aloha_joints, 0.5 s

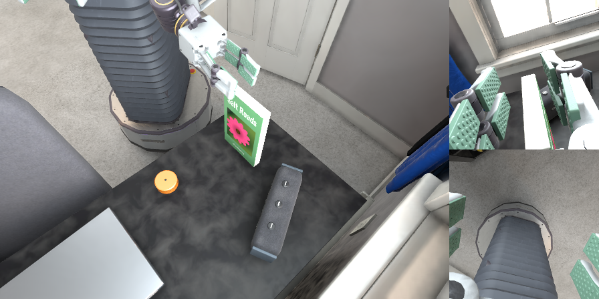R joints 111 12 -88 86 -70 98 -105, 502 76 689, 0 0 -100, 0 -100 0, 112. L joints 113 68 -125 118 11 -90 106, 641 469 627, 70 70 -16, 71 -71 0, 46. Torso joints 230. Camera 1016 475 981, -51 -5 -86, -9 100 -1
[1.972, 1.178, -2.174, 2.066, 0.194, -1.579, 1.855, 0.41, 1.935, 0.213, -1.529, 1.494, -1.225, 1.713, -1.829, 1.00, 0.230]

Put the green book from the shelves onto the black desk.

[1.977, 1.152, -2.147, 2.288, 0.232, -1.821, 1.890, 0.41, 1.935, 0.213, -1.529, 1.493, -1.225, 1.712, -1.830, 1.00, 0.230]
